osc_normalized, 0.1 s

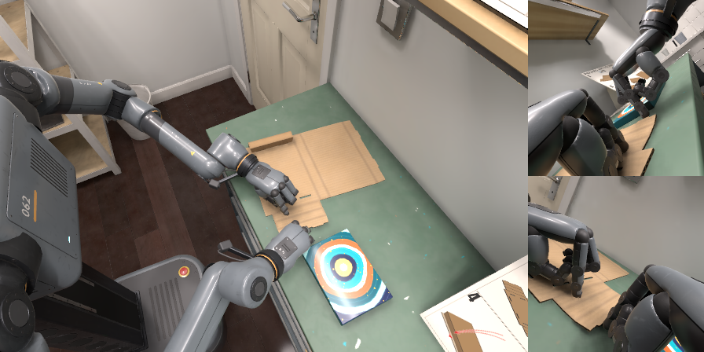R 534 -142 17, 31 29 -91, 88 26 39, 0, tips 24 42 81, 23 42 122, 6 44 75, -13 40 67. L 547 -65 14, 34 -54 -77, -39 66 -64, 0, tips 23 -43 81, 23 -44 123, 6 -44 75, -13 -40 67. Base. Camera 402 -411 756, 14 53 -84, 93 -36 -6

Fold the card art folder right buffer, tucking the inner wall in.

[-0.003, 0.001, 0.003, 0.015, -0.009, 0.001, 1.00, 0.000, 0.000, 0.000, 0.000, -0.008, 0.002, 0.000, 0.000, 0.000, 0.000, 0.000, 0.000, 0.000, 0.000, 0.000, 0.000, 0.000, 0.000, 1.00, 0.000, 0.000, 0.000, 0.000, 0.000, 0.000, 0.000, 0.000, 0.000, 0.000, 0.000, 0.000, 0.000, 0.000, 0.000]
